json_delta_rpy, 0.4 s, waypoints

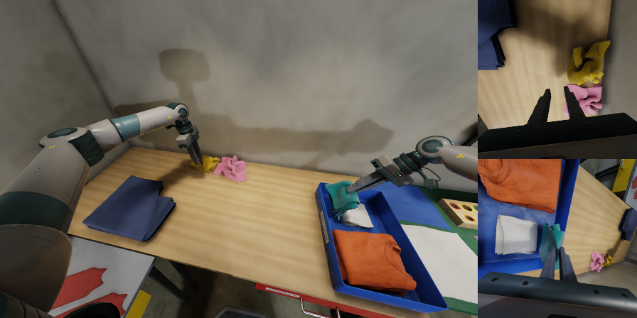R 606 -364 168, 0 54 -84, 0 84 54, 10. L 712 319 142, 0 -18 -98, 100 0 0, 34. Base. Camera 140 13 675, 75 13 -65, 16 -99 0

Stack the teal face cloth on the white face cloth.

{"right": {"position": {"x": 0.4, "y": -11.4, "z": -25.7}, "rotation": {"roll": 0.4, "pitch": 0.1, "yaw": -0.4}, "grip": 0.05}, "left": {"position": {"x": 0.2, "y": -0.2, "z": 0.0}, "rotation": {"roll": -0.1, "pitch": 0.0, "yaw": 0.0}}, "base": {"forward": 0.0, "left": 0.1, "turn_left": 0.0}}
